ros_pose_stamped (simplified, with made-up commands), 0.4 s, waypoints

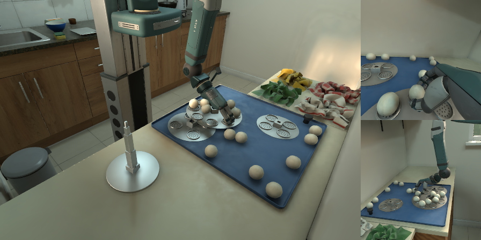R 535 -103 39, 48 28 -83, 65 -75 12, 35, tips 15 21 124, 21 71 125, 4 71 125. Base. Camera 701 -770 494, -40 70 -59, 85 52 3
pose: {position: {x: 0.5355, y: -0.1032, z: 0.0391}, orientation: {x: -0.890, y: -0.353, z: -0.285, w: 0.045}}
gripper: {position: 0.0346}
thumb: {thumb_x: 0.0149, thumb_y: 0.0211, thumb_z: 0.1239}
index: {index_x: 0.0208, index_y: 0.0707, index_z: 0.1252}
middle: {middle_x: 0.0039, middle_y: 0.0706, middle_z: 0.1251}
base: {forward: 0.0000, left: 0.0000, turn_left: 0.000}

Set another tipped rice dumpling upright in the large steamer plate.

pose: {position: {x: 0.5341, y: -0.1050, z: 0.0385}, orientation: {x: -0.890, y: -0.353, z: -0.285, w: 0.045}}
gripper: {position: 0.0188}
thumb: {thumb_x: 0.0159, thumb_y: 0.0252, thumb_z: 0.1234}
index: {index_x: 0.0207, index_y: 0.0670, index_z: 0.1247}
middle: {middle_x: 0.0038, middle_y: 0.0689, middle_z: 0.1246}
